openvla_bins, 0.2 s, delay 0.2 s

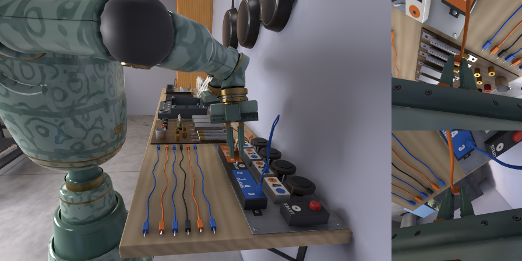R 100 53 527, 7 100 3, 96 -6 -26, 12. L 78 -52 890, -1 80 61, -95 18 -26, 12. Base. Camera 1214, 3 -94 -34

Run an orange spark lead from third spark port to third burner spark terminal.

134 114 140 151 142 125 0 136 123 124 103 126 116 0 128 128 128
